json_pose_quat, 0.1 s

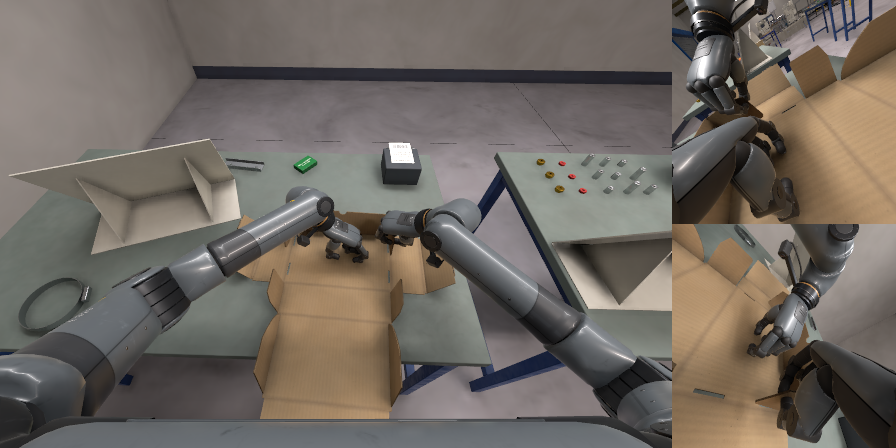R 535 -146 55, 20 0 -98, 46 88 9, 0, tips 13 33 108, 24 45 106, 6 46 61, -14 43 56. L 511 -29 1, -13 0 -99, 2 100 0, 20, tips 17 -21 107, 26 -72 109, 6 -44 75, -13 -40 67. Base. Head 0 52. Camera 120 0 659, 62 0 -79, 0 -100 0
{"right": {"position": [0.535, -0.146, 0.055], "rotation": [0.096, 0.242, 0.965, 0.022], "gripper": 0.000, "thumb": [0.013, 0.033, 0.108], "index": [0.024, 0.045, 0.106], "middle": [0.006, 0.046, 0.061], "ring": [-0.014, 0.043, 0.056]}, "left": {"position": [0.511, -0.029, 0.001], "rotation": [0.066, -0.009, -0.998, 0.001], "gripper": 0.020, "thumb": [0.017, -0.021, 0.107], "index": [0.026, -0.072, 0.109], "middle": [0.006, -0.044, 0.075], "ring": [-0.013, -0.040, 0.067]}, "base": [0.000, 0.000, 0.000], "head": [-0.001, 0.908]}

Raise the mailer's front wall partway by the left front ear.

{"right": {"position": [0.548, -0.148, 0.057], "rotation": [0.084, 0.244, 0.966, 0.022], "thumb": [0.022, 0.050, 0.100], "index": [0.023, 0.032, 0.095], "middle": [0.006, 0.046, 0.064], "ring": [-0.013, 0.043, 0.056]}, "left": {"position": [0.513, -0.026, -0.006], "rotation": [0.069, -0.009, -0.998, 0.001], "gripper": 0.024, "thumb": [0.014, -0.017, 0.109], "index": [0.026, -0.073, 0.110]}}
